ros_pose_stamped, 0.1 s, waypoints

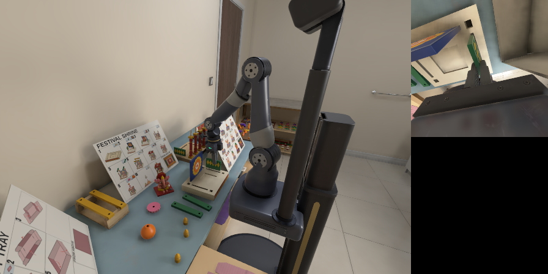R 320 -69 93, -11 0 -99, 0 -100 0, 7. Base. Camera -4 801 632, 37 -84 -39, -91 -42 3
pose: {position: {x: 0.3200, y: -0.0687, z: 0.0935}, orientation: {x: -0.998, y: -0.002, z: 0.056, w: 0.001}}
gripper: {position: 0.0069}
base: {forward: 0.0000, left: 0.0000, turn_left: 0.000}

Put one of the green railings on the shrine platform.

pose: {position: {x: 0.3202, y: -0.0687, z: 0.0855}, orientation: {x: -0.998, y: -0.002, z: 0.056, w: 0.001}}
gripper: {position: 0.0000}
base: {forward: -0.0001, left: -0.0001, turn_left: 0.000}
